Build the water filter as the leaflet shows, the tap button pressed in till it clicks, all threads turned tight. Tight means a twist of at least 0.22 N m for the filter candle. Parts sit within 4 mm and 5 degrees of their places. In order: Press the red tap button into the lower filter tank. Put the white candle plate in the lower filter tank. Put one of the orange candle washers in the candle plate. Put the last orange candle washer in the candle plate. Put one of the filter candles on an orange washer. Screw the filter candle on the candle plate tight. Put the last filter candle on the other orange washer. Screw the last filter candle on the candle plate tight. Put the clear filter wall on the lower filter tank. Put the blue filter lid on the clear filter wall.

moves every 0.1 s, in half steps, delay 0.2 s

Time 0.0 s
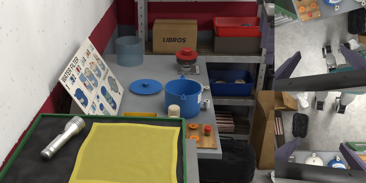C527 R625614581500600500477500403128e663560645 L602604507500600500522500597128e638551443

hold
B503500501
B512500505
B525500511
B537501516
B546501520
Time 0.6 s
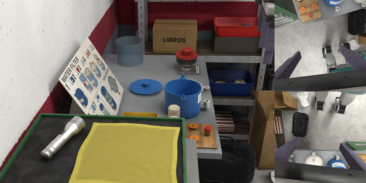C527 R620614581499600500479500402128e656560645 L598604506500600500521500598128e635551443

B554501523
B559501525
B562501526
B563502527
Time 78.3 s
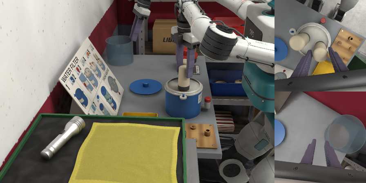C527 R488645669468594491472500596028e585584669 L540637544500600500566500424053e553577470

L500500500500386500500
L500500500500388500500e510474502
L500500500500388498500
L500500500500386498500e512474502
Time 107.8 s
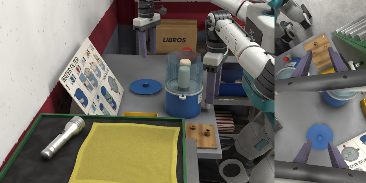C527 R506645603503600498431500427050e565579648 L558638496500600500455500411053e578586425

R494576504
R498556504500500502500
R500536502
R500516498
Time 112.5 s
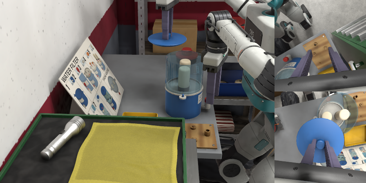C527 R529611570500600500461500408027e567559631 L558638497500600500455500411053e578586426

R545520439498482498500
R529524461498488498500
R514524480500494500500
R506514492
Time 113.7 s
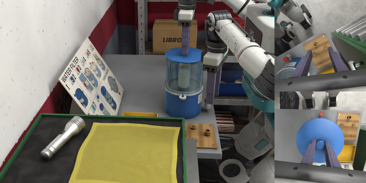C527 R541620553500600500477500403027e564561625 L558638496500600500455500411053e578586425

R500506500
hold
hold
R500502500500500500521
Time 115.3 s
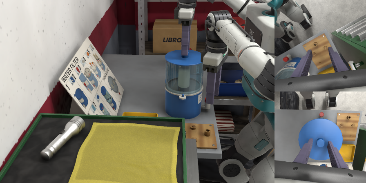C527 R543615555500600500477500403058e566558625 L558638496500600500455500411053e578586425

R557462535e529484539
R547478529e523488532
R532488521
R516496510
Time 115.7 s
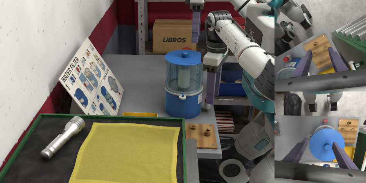C527 R554606561499600500477500403080e572553633 L558638497500600500455500411053e578586425

R504500502
hold
hold
hold
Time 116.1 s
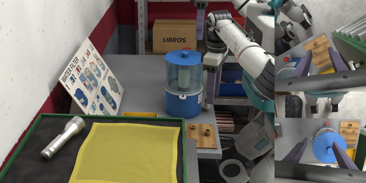C527 R556605563500600500477500403080e573553634 L558638496500600500455500411053e578586425

hold
hold
hold
hold
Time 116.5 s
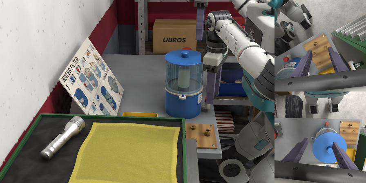C527 R556605563500600500477500403080e573553634 L558638496500600500455500411053e578586425

hold
hold
hold
hold
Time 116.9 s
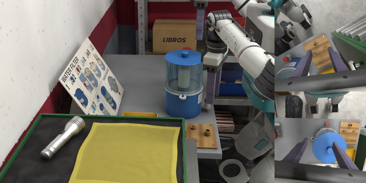C527 R556605563500600500477500403080e573553634 L558638496500600500455500411053e578586425

done
